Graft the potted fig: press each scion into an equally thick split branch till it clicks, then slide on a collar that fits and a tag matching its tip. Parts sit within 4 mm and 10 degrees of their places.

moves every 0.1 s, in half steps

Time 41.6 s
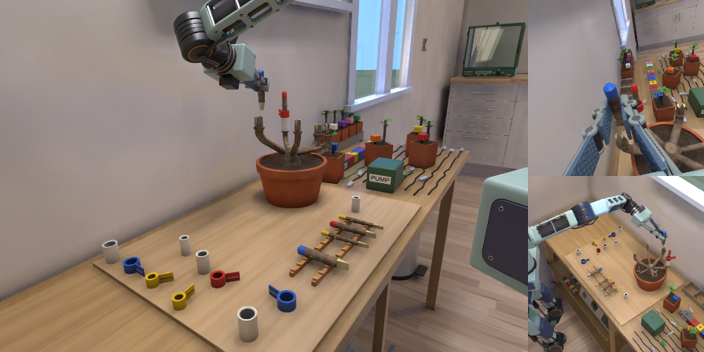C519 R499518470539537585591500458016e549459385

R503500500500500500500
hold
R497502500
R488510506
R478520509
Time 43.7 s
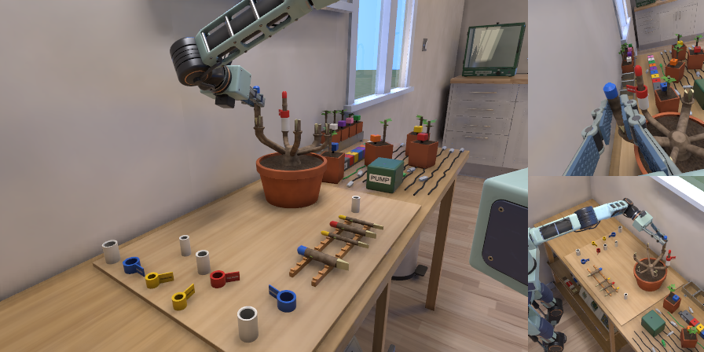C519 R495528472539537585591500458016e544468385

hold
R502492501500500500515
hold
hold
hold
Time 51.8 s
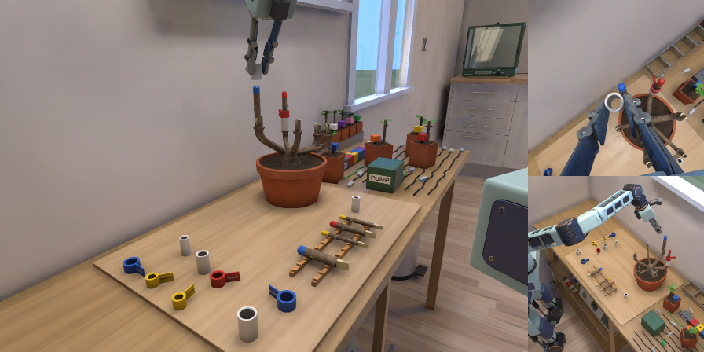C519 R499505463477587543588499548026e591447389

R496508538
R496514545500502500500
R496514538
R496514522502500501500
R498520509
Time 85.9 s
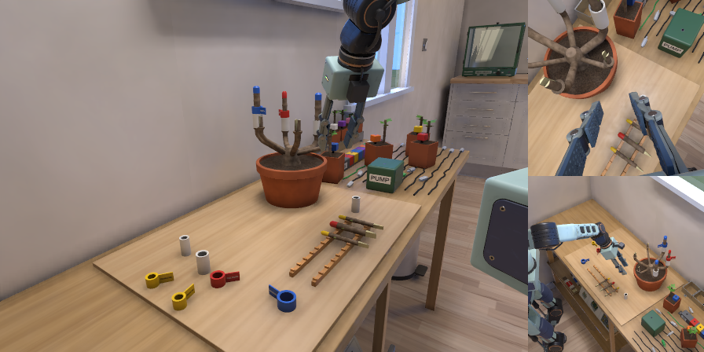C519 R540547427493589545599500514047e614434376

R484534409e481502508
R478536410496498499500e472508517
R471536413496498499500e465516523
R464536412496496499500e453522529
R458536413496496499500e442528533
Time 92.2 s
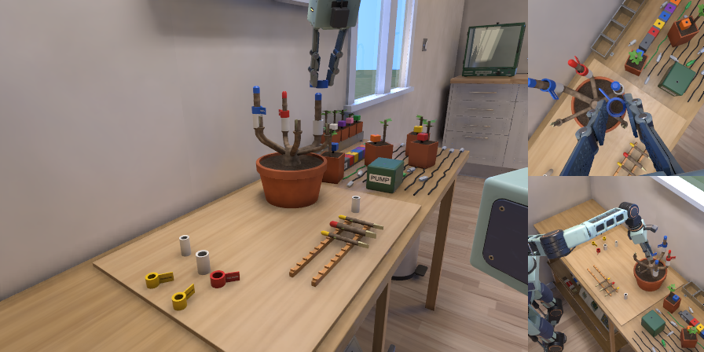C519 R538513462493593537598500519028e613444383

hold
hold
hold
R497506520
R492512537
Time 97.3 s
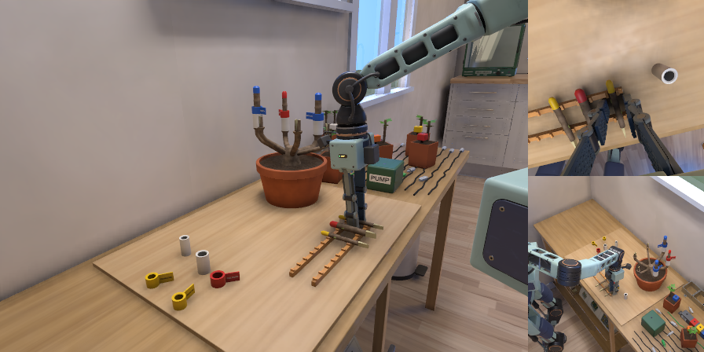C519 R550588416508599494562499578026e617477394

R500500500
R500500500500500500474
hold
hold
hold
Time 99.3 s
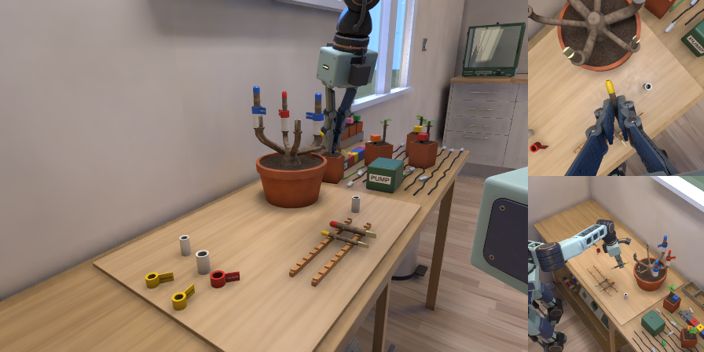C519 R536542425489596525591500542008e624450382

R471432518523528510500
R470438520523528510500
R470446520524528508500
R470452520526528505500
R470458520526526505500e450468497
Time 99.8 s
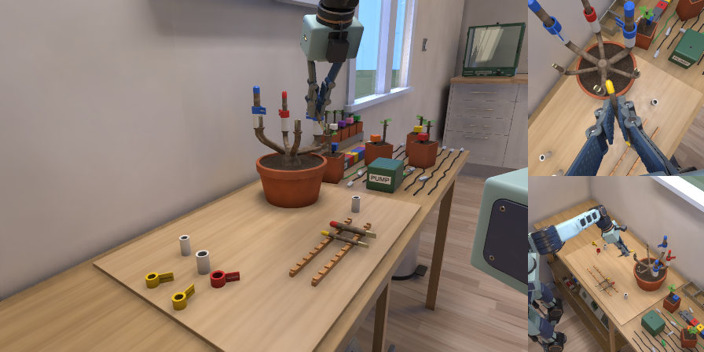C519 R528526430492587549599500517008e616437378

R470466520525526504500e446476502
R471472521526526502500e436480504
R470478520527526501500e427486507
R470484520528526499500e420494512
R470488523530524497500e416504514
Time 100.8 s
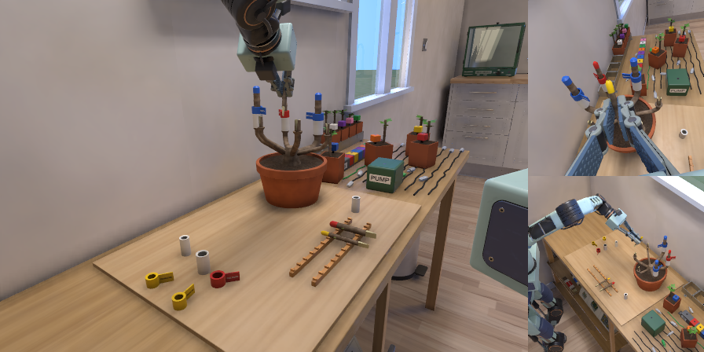C519 R512518441526551582595500470008e574439383

R471494518527524491500
R471492518528524489500
R471494518527524488500e400546486
R471494518525524487500e396538471
R468492519525522487500e395540460
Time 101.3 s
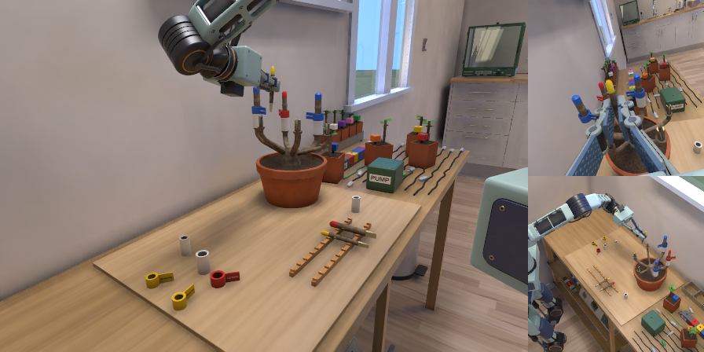C519 R504516446550526583586500448008e547451380

R469492517524522485500e402550458
R476494515520518487500e421550462
R482496511513512490500e443540469
R491498506508506493500e471524483
Re489508494
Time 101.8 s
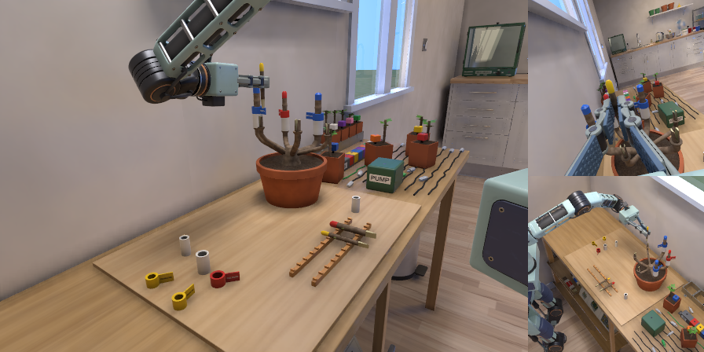C519 R499515448562510578578501438008e528462371

R502500501
hold
hold
hold
R494512505e488510493
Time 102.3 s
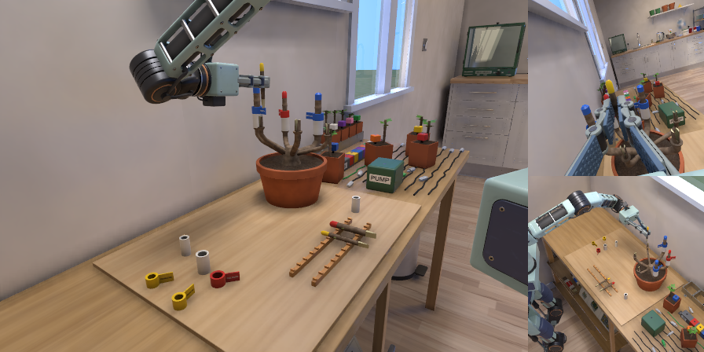C519 R499515448562510578578501438008e528462371

R487524510e477522487
R487530507e480526490
R493532502
R500528500
R500528500
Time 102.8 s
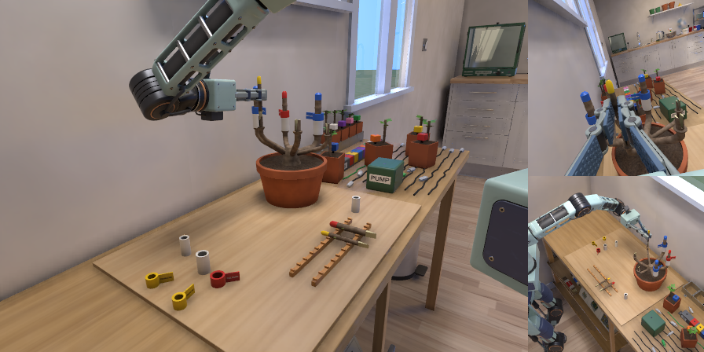C519 R497523450562510578578501438008e524468369

R500528500
R500528500
R500530500
R500538500
R500538500
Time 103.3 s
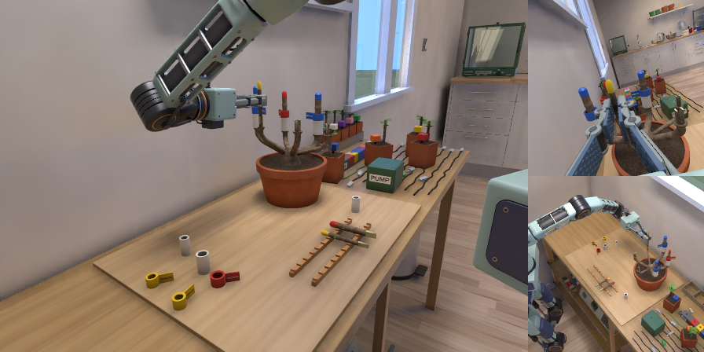C519 R497525450562507578578502438008e522472369

hold
hold
hold
R499516502
R499498502
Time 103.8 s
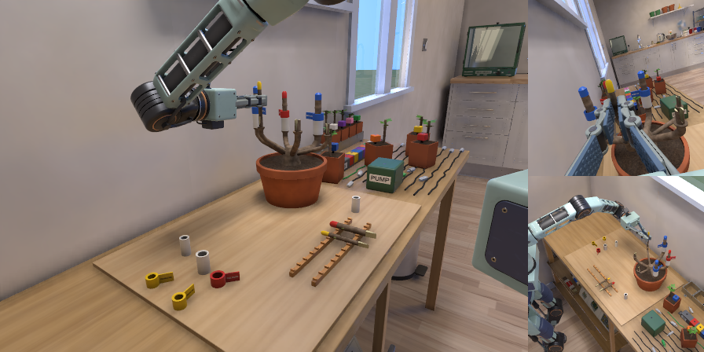C519 R497525450562508578578502438008e522472369

R500494500
R500492500
hold
hold
R498492499500500503516
hold
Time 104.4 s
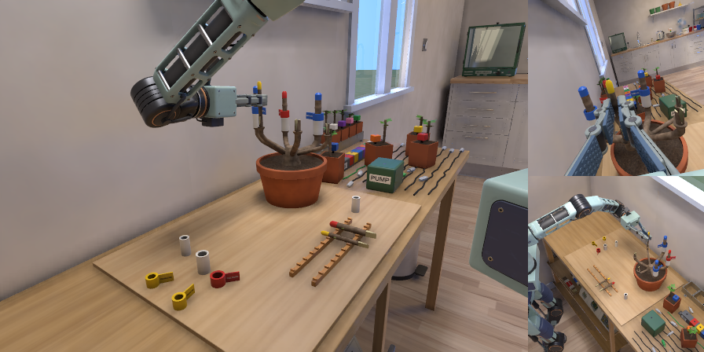C519 R497525450562510578578500438009e523470369

hold
R500506500498500499500
hold
hold
hold
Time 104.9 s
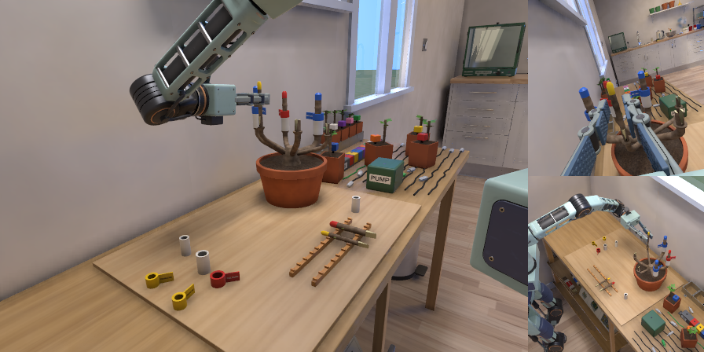C519 R497524450562510578578501438024e523470369

R485490473499500502513
R474480445495500504500e488466473
R493494427488498509500e499438474
R527516428482498514500
R562530439478500516500
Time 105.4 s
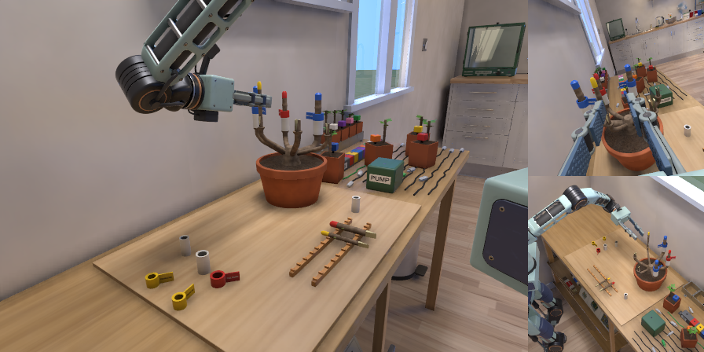C519 R498524435559522578580501440037e524458365

R579532452477500517500
R589534460475500519500
R589536462474500518500
R586542470474500518500
R580548478474500518500
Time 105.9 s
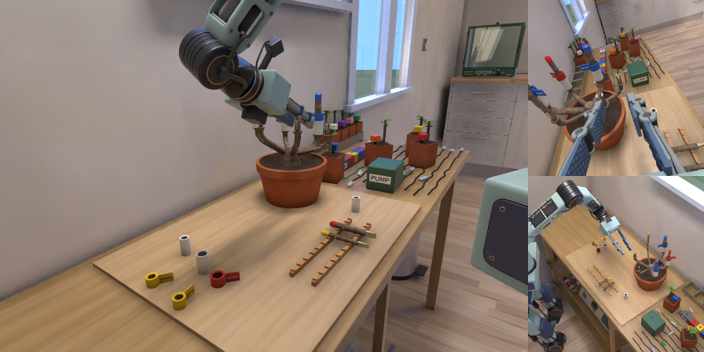C519 R520534425551548571581501442037e544439370

R576554490474500518500
R571562499474500518500
R566570510474500518500
R559576518474500518500e570506533
R557580521475498516500e570514536
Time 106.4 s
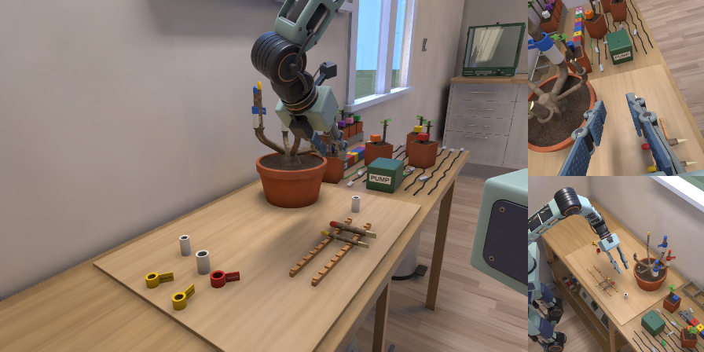C519 R538553427541571558582500442037e562435376

R557580524475498516500e569518535
R556580525477498517500e570522533
R553580526477498517500
R544566521479498514500
R533546515484498511500
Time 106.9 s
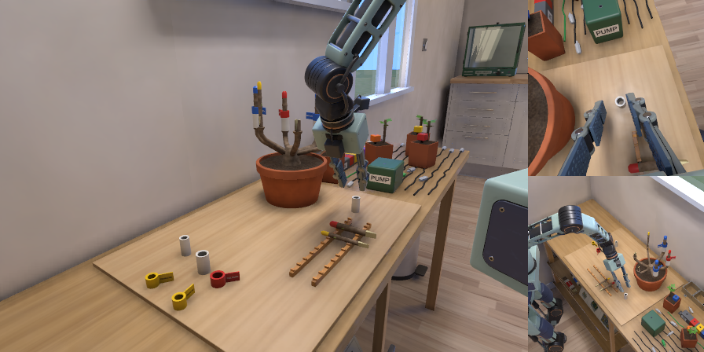C519 R552573433529586542583500444037e579441385

R520524507492498507500
hold
R500500500
hold
R500504500
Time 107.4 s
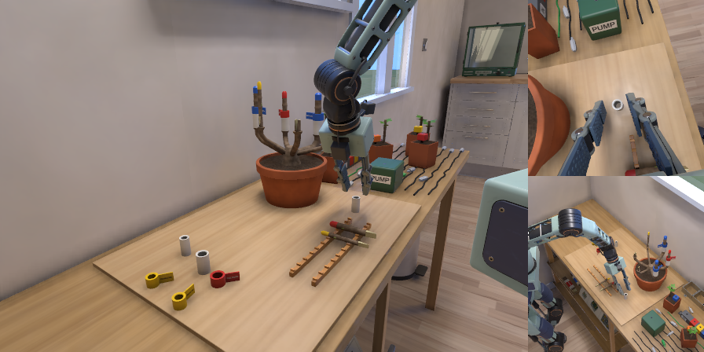C519 R554575434527587541583500444037e583443386

R500518500
R499532502
R499540502
R500536500
R500530497
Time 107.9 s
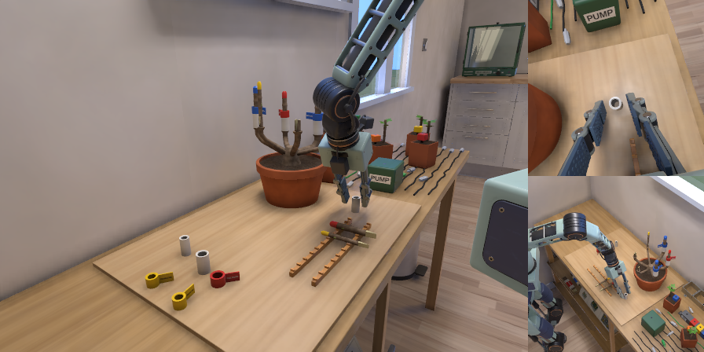C519 R554582434527587541583500444037e581449389

R498520499
R500510500
hold
hold
R500500500500500500479
hold
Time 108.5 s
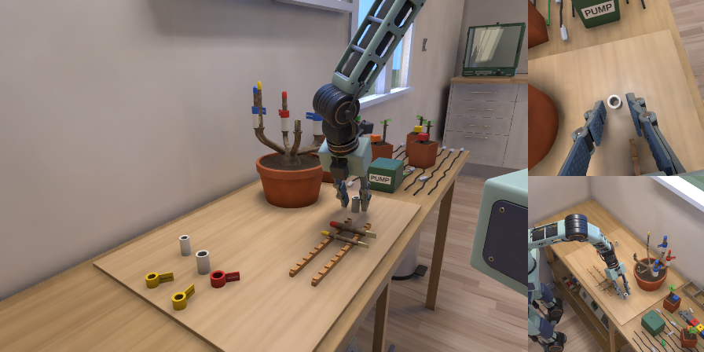C519 R553585434527587541583500444034e580451390

hold
hold
hold
hold
R496464502
R489426502e514448475
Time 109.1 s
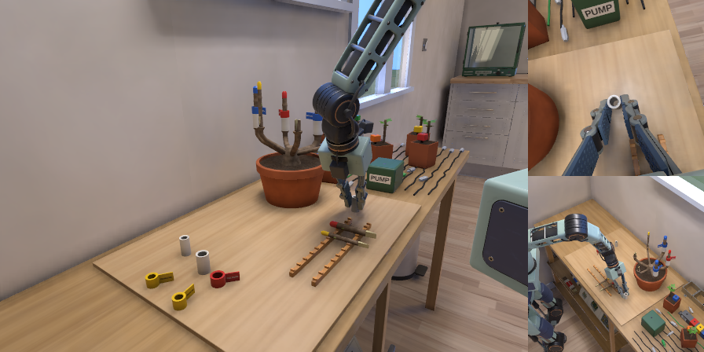C519 R553585434527587541583500444018e580449389

R478402503500498500500
R469402504498496499500
R464400505
R462398506500498500500
R462396506500496500500e508454460
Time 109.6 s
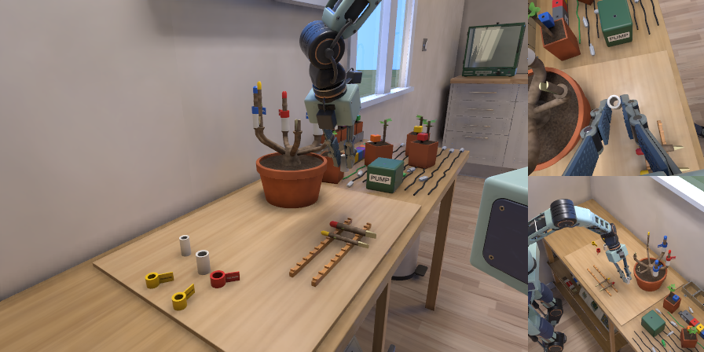C519 R546558435526587541584500446018e582432379

R460398507500496500500e507460465
R455402506500496500500e499466469
R451406508500496500500e493472472
R446414509500494500500e487482480
R440418509500494500500e481490485
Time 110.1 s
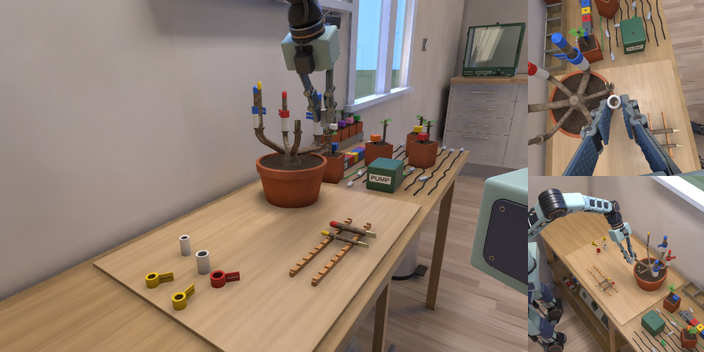C519 R533529436524587542587500450018e582423371

R433424509501494498500e473498492
R427430510501494498500
R423436512500492500500
R417440512500490500500
R412446513502490501500
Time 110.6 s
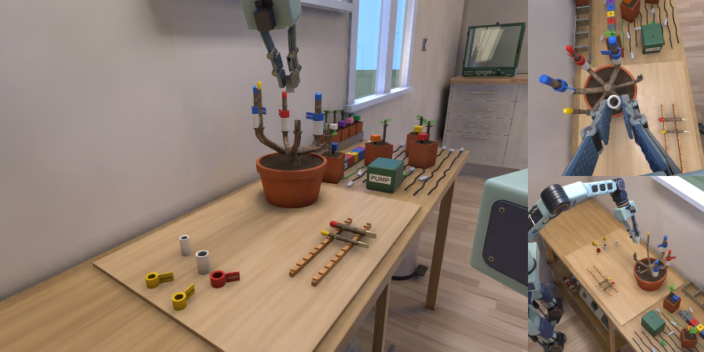C519 R513510439521587543590500456018e573425370

R407452512502492501500
R420460512500492500500
R440472509501494498500
R468486506503496500500
hold
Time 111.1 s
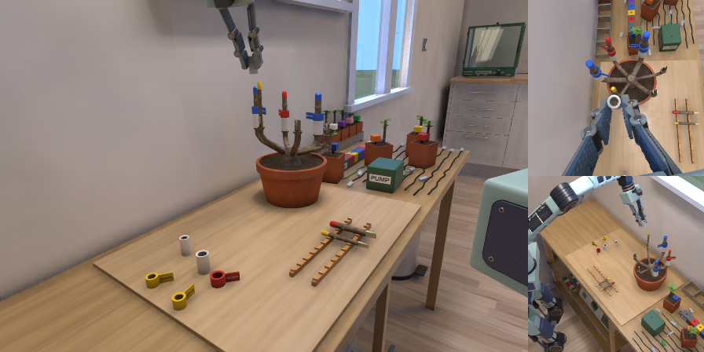C519 R494501441519587545592499462018e560431372

R502500501
hold
R502502504
R509506522
R516510538
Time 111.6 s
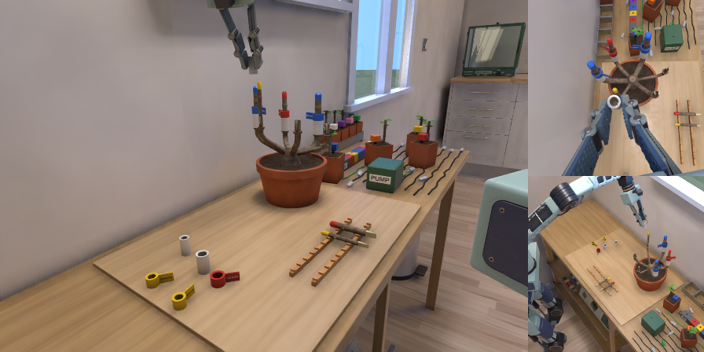C519 R495501443519587545593500462018e560431373

R516516538
R511518528
R505522514
R502526504
R500540500
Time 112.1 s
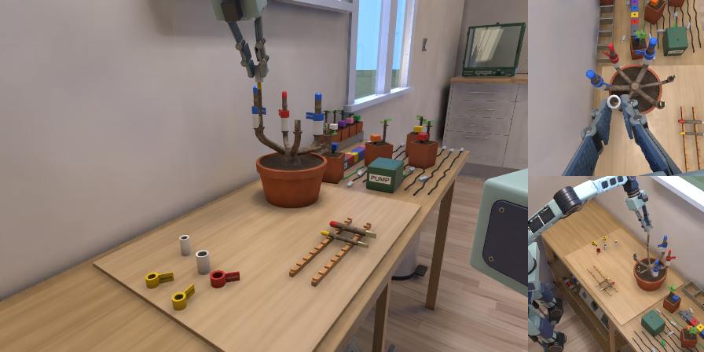C519 R498506450519587545592500462018e561435376

R500554500
R500566500
R500572500
R500572500e500526520
R500568500
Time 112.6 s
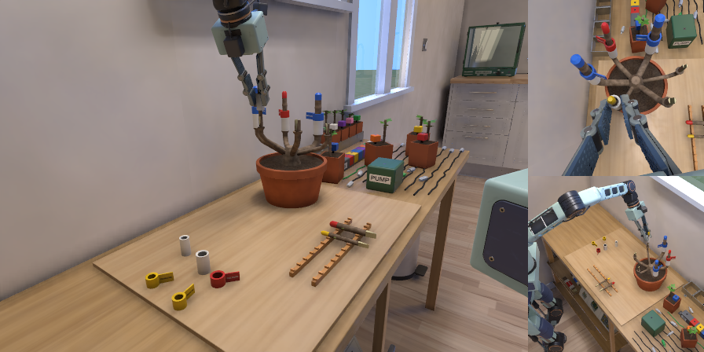C519 R498522450519587545592500462018e560440379

R500554500
R498538499500500500514
R500520500
R500506500
hold
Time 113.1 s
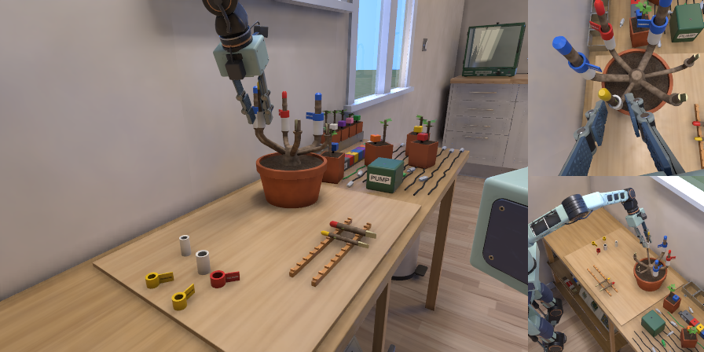C519 R498533450519587545592500462033e559443382

hold
hold
R493476482
R486458462500498500506
R478470443500496500500
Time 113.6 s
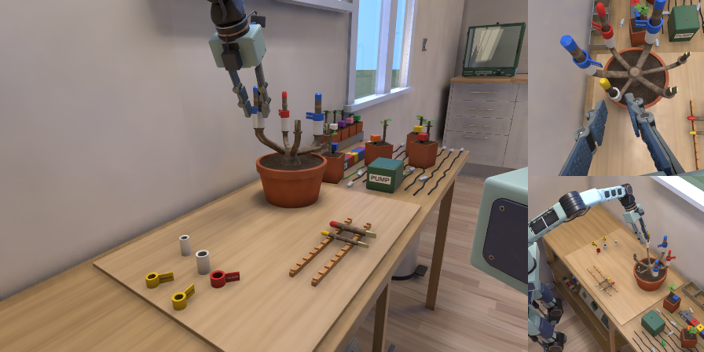C519 R496528444518587546593500463034e559440379

R477500435500494500500
R473528424500492500500
R469542416500492500500
R470550411498492499500
R470552411498490499500
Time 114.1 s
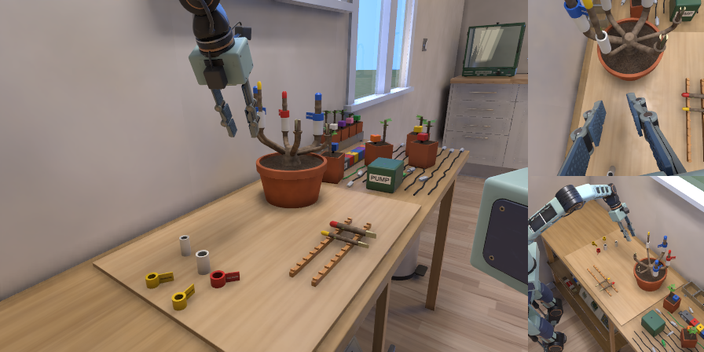C519 R488537422515587547595500470038e555436375

R470552411499490502500e472510494
R468552410499492502500
R468552410497492500500
R467552412498490499500
R468552413500490500500
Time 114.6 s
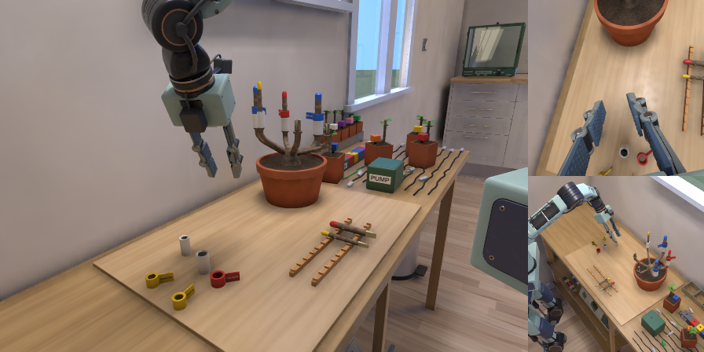C519 R479551398511587548598500479038e545440371

R470552411500490500500
R470552411499492502500
R468552410497492500500
R470550411498490499500e450536480
R470552411500490500500e448540476
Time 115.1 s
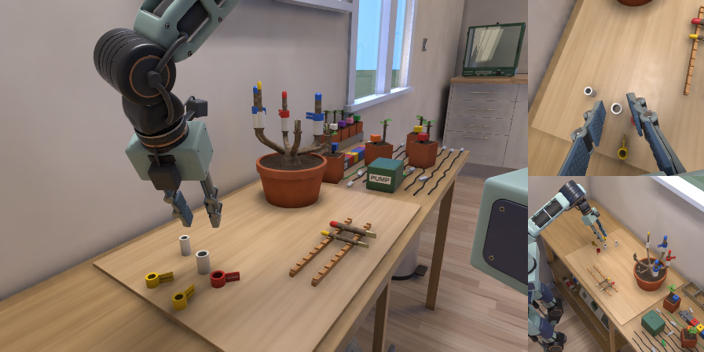C519 R472564377507587549599500486038e531447366

R468552410500490500500e446540469
R470550414500490500500e447540467
R476540429499492502500
R482530448499494502500
R489516472
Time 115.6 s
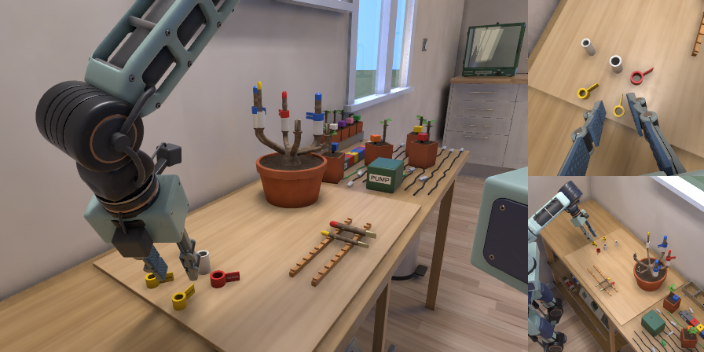C519 R465576356503587549600500494038e518457357

hold
R500500500
hold
R500504500
R500518500
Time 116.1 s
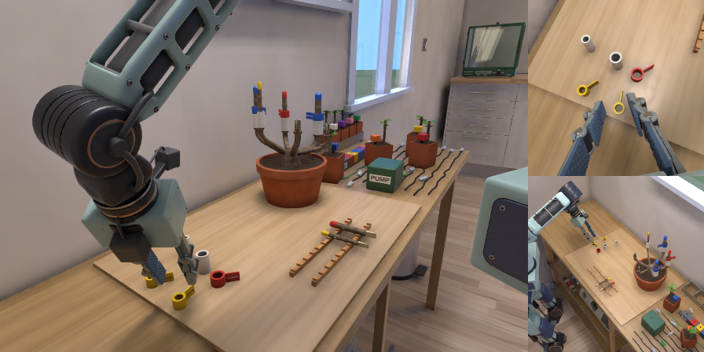C519 R464577355503587549600500494038e518458357

R500532500
R498538499
R500538500
R502530501
R500520500
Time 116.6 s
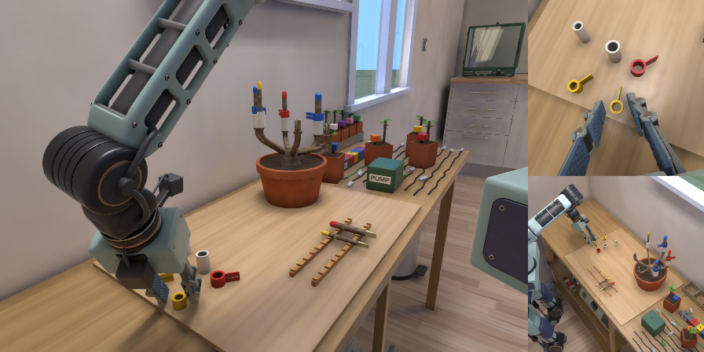C519 R464586355503587549600500494038e515464356

R500510500
hold
hold
R500500500500500500480
hold
hold
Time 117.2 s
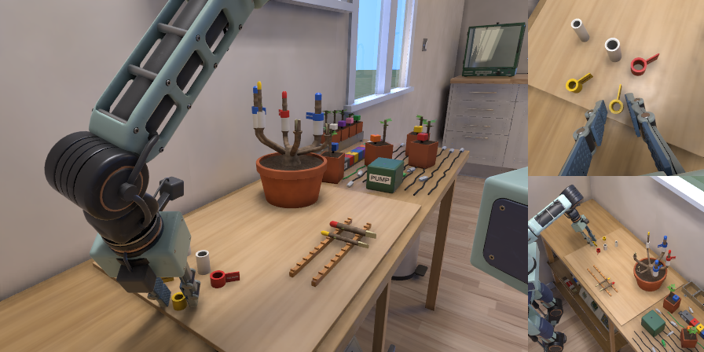C519 R464587355503587549600500494028e514465356

hold
hold
hold
R503470510500500500496
R509440522
R517428541498502499500
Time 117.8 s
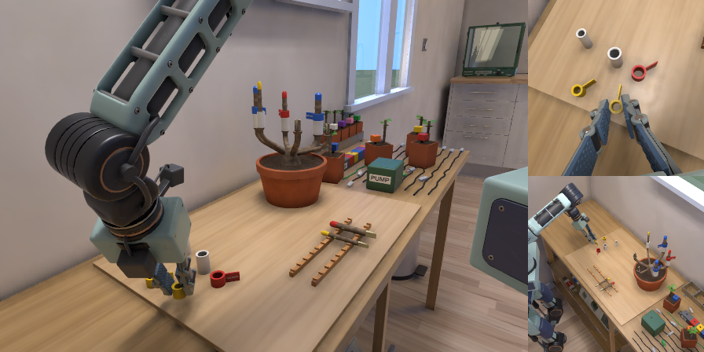C519 R465581357502587549600500494021e517460357

R523430558498504499500
R527434571500504500500e557450534
R529434575e559454532
R530434576501504498500
R530432576
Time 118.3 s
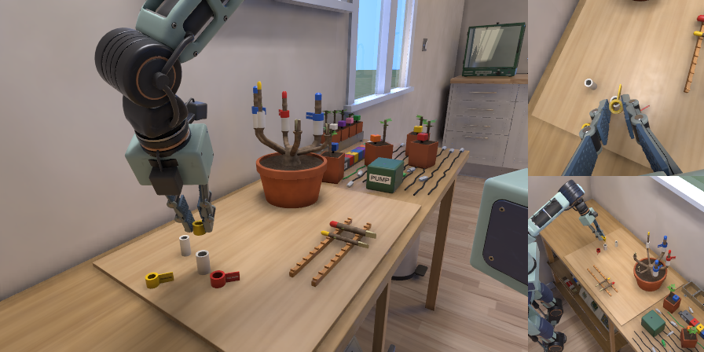C519 R472562375504587548600500492021e533445366

R529434575501504498500
R529434575
R529434575500504500500
R529434575500504500500
R529434577
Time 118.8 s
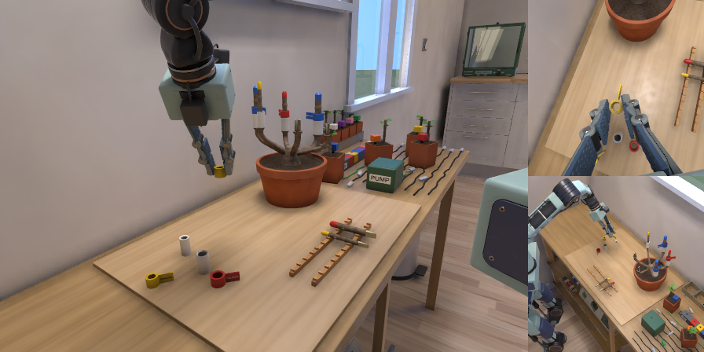C519 R480544395505588548599500489021e549434369

R530434576503504500500e552476507
R530434573e548480506
R529434575500504500500
R529434575500504500500
R529436575
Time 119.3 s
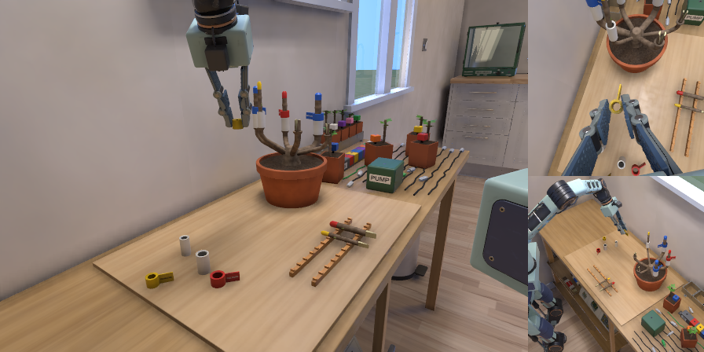C519 R487528414507587548599500486021e562428370

R529434575501502498500
R530434576501504498500
R529434577
R528438572502504501500
R524446561
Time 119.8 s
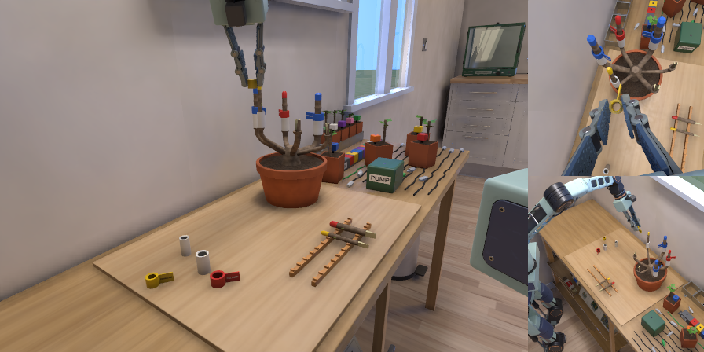C519 R496508436508587548599500483021e569426371

R519460545
R509480524
R501494508
hold
hold
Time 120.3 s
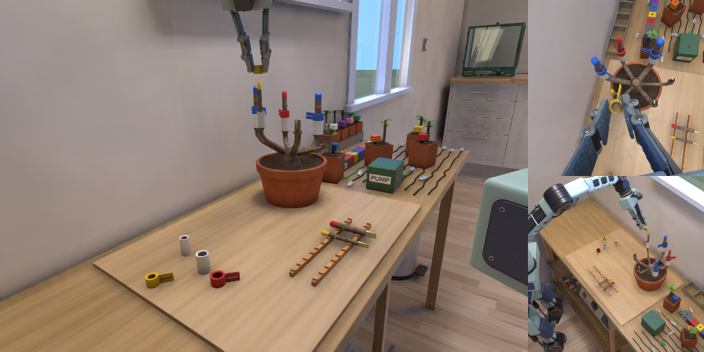C519 R498503442509587548598500482021e570426371

R501506521
R501510541
R500516543
R500518530
R499520514
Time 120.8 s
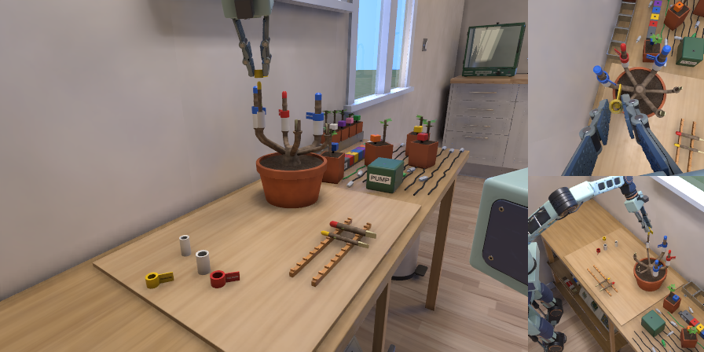C519 R499506450509587548598500482021e568430375

R499524504
R500538500
R500550500
R500560500e498522519
R500560500
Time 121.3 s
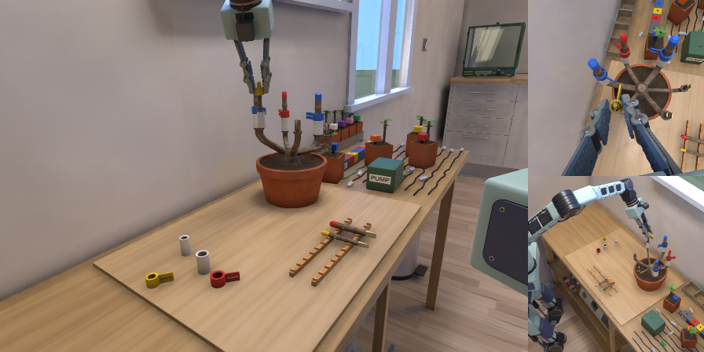C519 R498517451509587549598500482021e568434378

R500552500
R500536500500500500514
R500518500
hold
hold
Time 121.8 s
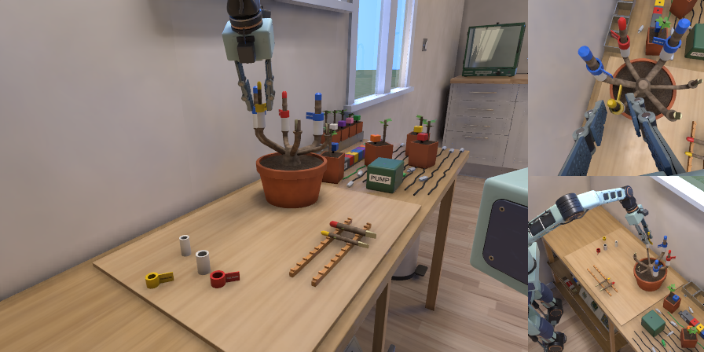C519 R498525451509587549598500482035e567437380

hold
hold
R503474487497498500500
R503454472494494501490
R511458463492490501500
R516480462486484502500
